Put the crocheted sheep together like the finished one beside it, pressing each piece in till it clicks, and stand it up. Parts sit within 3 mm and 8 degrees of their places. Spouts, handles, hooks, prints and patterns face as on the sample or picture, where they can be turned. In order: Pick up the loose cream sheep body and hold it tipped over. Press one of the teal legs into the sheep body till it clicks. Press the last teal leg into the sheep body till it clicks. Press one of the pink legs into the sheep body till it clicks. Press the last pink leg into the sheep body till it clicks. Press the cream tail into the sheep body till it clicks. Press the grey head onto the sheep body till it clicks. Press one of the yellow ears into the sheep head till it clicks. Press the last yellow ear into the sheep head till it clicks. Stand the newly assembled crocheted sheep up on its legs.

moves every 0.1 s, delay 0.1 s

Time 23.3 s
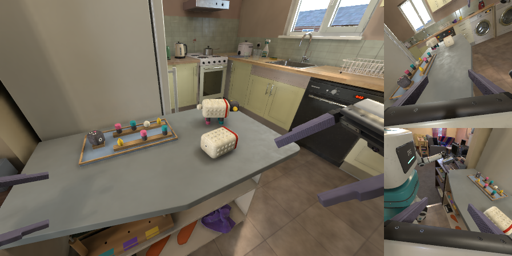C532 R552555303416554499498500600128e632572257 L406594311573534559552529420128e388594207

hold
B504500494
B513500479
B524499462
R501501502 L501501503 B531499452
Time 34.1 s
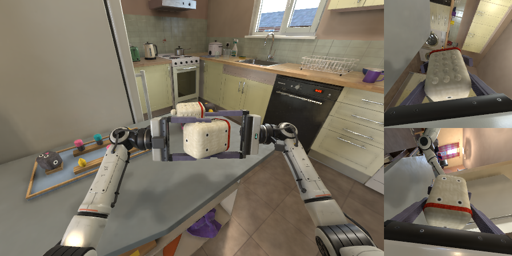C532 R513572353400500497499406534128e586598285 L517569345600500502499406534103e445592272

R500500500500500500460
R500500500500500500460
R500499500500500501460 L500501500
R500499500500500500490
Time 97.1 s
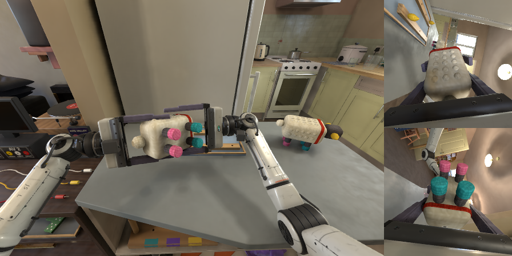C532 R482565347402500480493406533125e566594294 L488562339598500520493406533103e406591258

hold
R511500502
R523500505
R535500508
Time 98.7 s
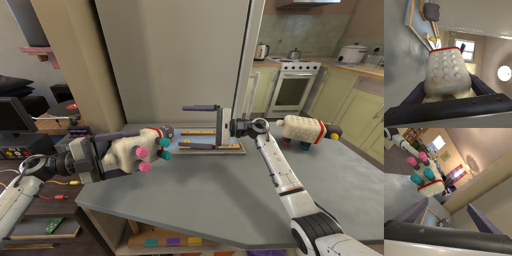C532 R491573370402507518509432573125e574597290 L464577341596500529493403523103e400594248

R488509519486512498500 L501499500537500511500
R488508519486512498500 L500499500541500512500e510507503
R489509519485512498500 L500499500542500512500
R490510519485513498500 L500500500541500511500
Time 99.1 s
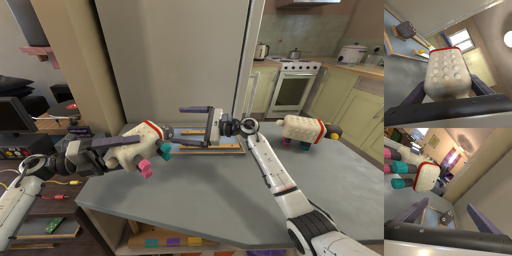C532 R486577378407515533521449584125e572596291 L464577341596500528510406468103e403596249

R489510518486513498500 L501500499541501512500
R489509518486512498500 L500500500541500512500
R489510518485512498500e483493508 L500500500540500511500
R489510518485512498500 L500500500531500509500
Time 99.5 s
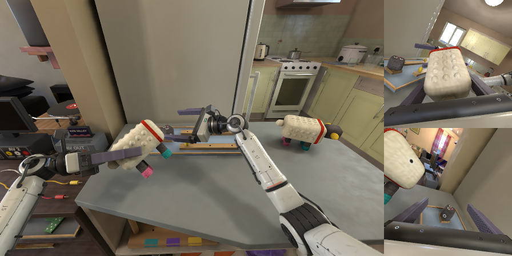C532 R481581387415527545536468587125e568594293 L464577341596500528524446419103e406598250

R489511517485512498500 L500500500521500506500
R490510517486513498500 L500499500512500503500
R490509517486513498500 L500500500505500501500
R490509516486512498500 L500500500
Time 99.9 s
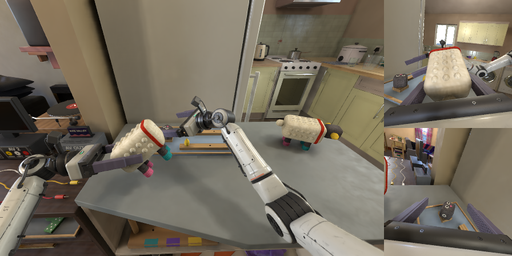C532 R476586394425540553552486584125e560589297 L464577341596500528527473408103e408599250

R491509515487510499500
R493507511490508499500 L500500500500500500500
R496504506494505499500
R498502503497503499500
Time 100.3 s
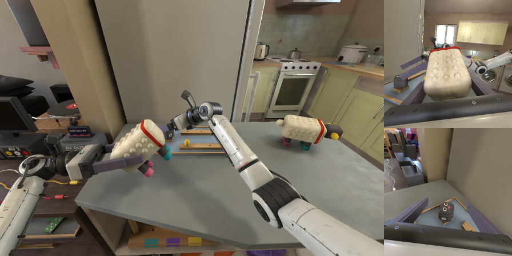C532 R472589400434551554563499578125e551582302 L464577341596500528527474407103e408599250

hold
hold
R500500500
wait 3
R498508501500500500460
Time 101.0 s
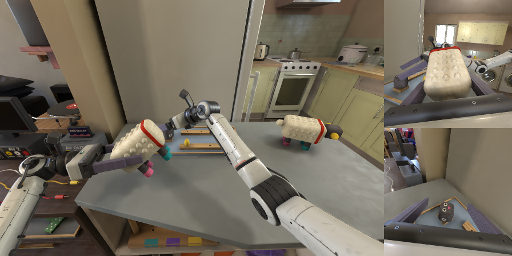C532 R472590400435553555564500577125e550580302 L464577341596500528527474408103e408599250

R496516503500500500460
R495521504500500500460
R495521504
R495518503500500500469
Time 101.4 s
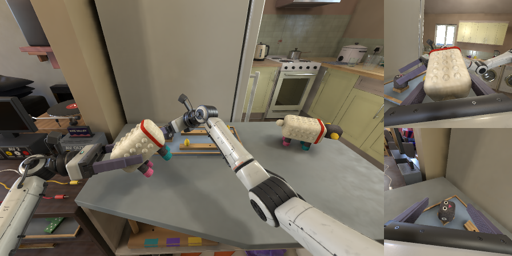C532 R470595402435553555564500577112e549581302 L464577341596500528527474408103e408599250

R496514503
R498508502
hold
hold
